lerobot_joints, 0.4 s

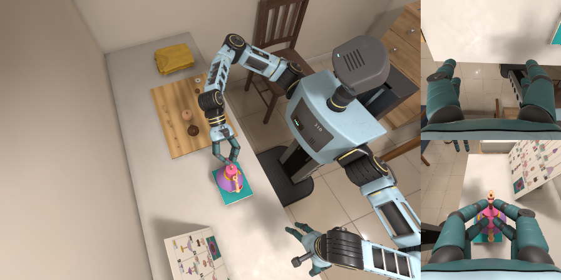R joints 115 42 -100 98 -37 52 -135, 477 10 253, 2 79 -61, 100 -3 0, 6, tips 19 -11 131, 19 11 131, -19 11 131, -19 -11 131. L joints 123 80 -95 113 -73 113 -54, 377 362 211, 0 0 -100, 0 -100 0, 112, tips 19 66 131, 19 -66 131, -19 -66 131, -19 66 131. Torso joints 581. Base. Camera 635 244 945, -16 -43 -89, -92 39 -2
{"right_j1.pos": 114.9, "right_j2.pos": 41.8, "right_j3.pos": -100.4, "right_j4.pos": 97.8, "right_j5.pos": -37.2, "right_j6.pos": 51.8, "right_j7.pos": -134.6, "right_grip.pos": 5, "right_thumb_x.pos": 18.6, "right_thumb_y.pos": -11.2, "right_thumb_z.pos": 131.3, "right_index_x.pos": 18.6, "right_index_y.pos": 11.0, "right_index_z.pos": 131.2, "right_middle_x.pos": -18.6, "right_middle_y.pos": 10.8, "right_middle_z.pos": 131.1, "right_ring_x.pos": -18.6, "right_ring_y.pos": -10.9, "right_ring_z.pos": 130.8, "left_j1.pos": 123.0, "left_j2.pos": 80.2, "left_j3.pos": -95.1, "left_j4.pos": 113.0, "left_j5.pos": -73.4, "left_j6.pos": 112.7, "left_j7.pos": -54.2, "left_grip.pos": 100, "left_thumb_x.pos": 18.6, "left_thumb_y.pos": 66.1, "left_thumb_z.pos": 131.0, "left_index_x.pos": 18.6, "left_index_y.pos": -66.1, "left_index_z.pos": 131.0, "left_middle_x.pos": -18.6, "left_middle_y.pos": -66.1, "left_middle_z.pos": 131.0, "left_ring_x.pos": -18.6, "left_ring_y.pos": 66.1, "left_ring_z.pos": 131.0, "t1.pos": 580.7, "forward.pos": 0.0, "left.pos": 0.0, "turn_left.pos": 0.0}

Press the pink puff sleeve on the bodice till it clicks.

{"right_j1.pos": 113.0, "right_j2.pos": 42.0, "right_j3.pos": -101.0, "right_j4.pos": 98.4, "right_j5.pos": -38.2, "right_j6.pos": 50.5, "right_j7.pos": -135.6, "right_grip.pos": 6, "right_thumb_x.pos": 18.6, "right_thumb_y.pos": -11.5, "right_thumb_z.pos": 130.9, "right_index_x.pos": 18.6, "right_index_y.pos": 11.4, "right_index_z.pos": 131.3, "right_middle_x.pos": -18.6, "right_middle_y.pos": 11.5, "right_middle_z.pos": 131.4, "right_ring_x.pos": -18.6, "right_ring_y.pos": -11.4, "right_ring_z.pos": 131.2, "left_j1.pos": 122.8, "left_j2.pos": 79.9, "left_j3.pos": -95.3, "left_j4.pos": 112.5, "left_j5.pos": -73.5, "left_j6.pos": 112.6, "left_j7.pos": -54.4, "left_grip.pos": 100, "left_thumb_x.pos": 18.6, "left_thumb_y.pos": 66.1, "left_thumb_z.pos": 131.0, "left_index_x.pos": 18.6, "left_index_y.pos": -66.1, "left_index_z.pos": 131.0, "left_middle_x.pos": -18.6, "left_middle_y.pos": -66.1, "left_middle_z.pos": 131.0, "left_ring_x.pos": -18.6, "left_ring_y.pos": 66.1, "left_ring_z.pos": 131.0, "t1.pos": 580.2, "forward.pos": -0.1, "left.pos": 0.0, "turn_left.pos": 0.0}
